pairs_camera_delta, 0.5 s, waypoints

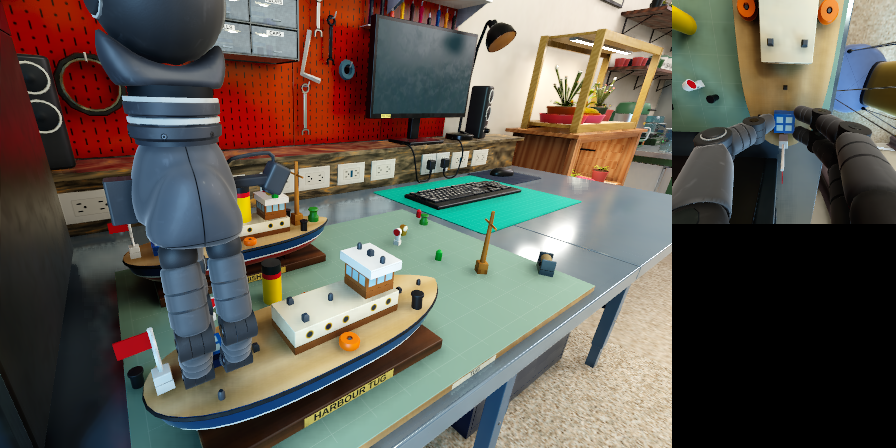R -117 105 298, -3 93 36, 54 32 -78, 23, tips 0 -23 176, 15 22 178, -15 23 178. Camera 1174, 3 -93 -36

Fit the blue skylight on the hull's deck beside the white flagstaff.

position x=-1 y=+8 z=+3 rotation rx=+0.2 ry=+0.1 rz=-0.1 grip=-15 thumb thumb_x=+0 thumb_y=+12 thumb_z=-4 index index_x=+0 index_y=-10 index_z=-3 middle middle_x=+0 middle_y=-10 middle_z=-3
